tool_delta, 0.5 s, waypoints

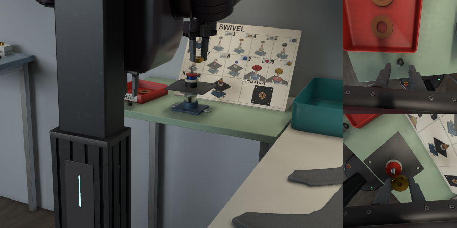R 101 374 1728, 1 100 0, 84 -1 54, 35. L -133 510 1759, 1 100 1, 80 0 -60, 36. Base. Camera 560, 1 32 95, 100 -3 0

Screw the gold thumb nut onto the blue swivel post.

R513484503501501499489 L500500502501499500500 B500500500
